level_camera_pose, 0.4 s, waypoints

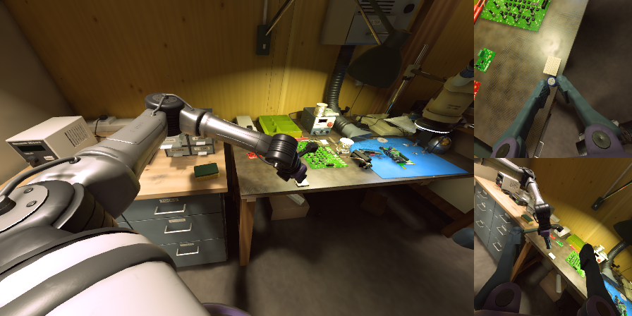R 330 180 130, -62 7 78, 74 -27 61, 100. L 213 391 411, 48 79 39, 62 0 -78, 14. Camera 450, 0 60 80, 100 0 0
R583545282438507578574473561100 L553598353548579539562500422014

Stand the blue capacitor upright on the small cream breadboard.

L561602359548579539562500422010
